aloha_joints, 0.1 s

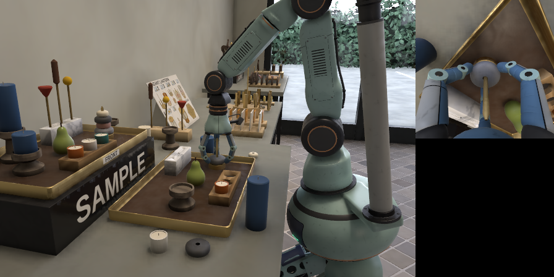R joints 23 -8 135 7 42 -115, 269 -111 41, 0 0 -100, 6 100 0, 51, tips 0 -32 146, 29 17 146, -30 17 146. Torso joints 110. Base. Camera 391 941 428, -8 -95 -29, -100 8 1
[0.399, -0.132, 2.348, 0.130, 0.727, -2.004, 0.36, 0.000, -0.032, 0.146, 0.029, 0.017, 0.146, -0.030, 0.017, 0.146, 0.110, 0.000, 0.000, 0.000]

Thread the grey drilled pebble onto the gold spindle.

[0.398, -0.127, 2.352, 0.131, 0.717, -2.003, 0.31, 0.000, -0.031, 0.146, 0.028, 0.016, 0.146, -0.028, 0.017, 0.146, 0.110, 0.000, 0.000, 0.000]
